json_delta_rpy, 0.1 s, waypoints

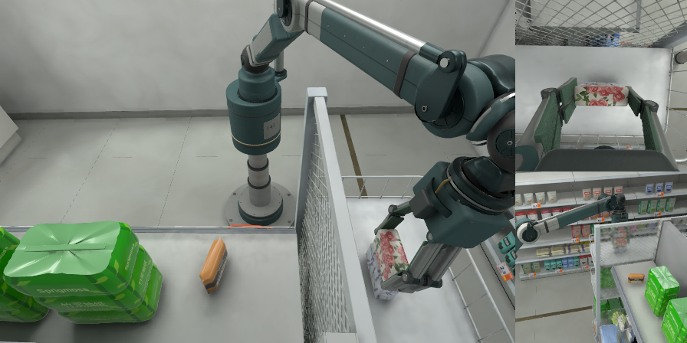R 990 -520 80, -18 -19 -97, -71 71 0, 103. Camera 1020 -875 619, -52 44 -74, 68 73 -4

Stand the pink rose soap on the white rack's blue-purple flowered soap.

{"arm": {"position": {"x": 0.1, "y": 0.3, "z": -2.3}, "rotation": {"roll": 0.1, "pitch": 0.0, "yaw": 0.0}, "grip": 0.60}}
